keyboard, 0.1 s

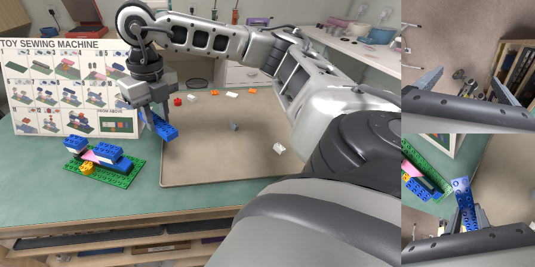R -105 269 341, 1 100 0, 72 0 69, 30. L -512 283 -250, 0 100 0, -5 0 100, 110. Base. Head -47 42. Camera 406, 0 67 74, 100 0 0

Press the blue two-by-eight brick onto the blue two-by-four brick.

R> a22 r2 s3 q4 x10
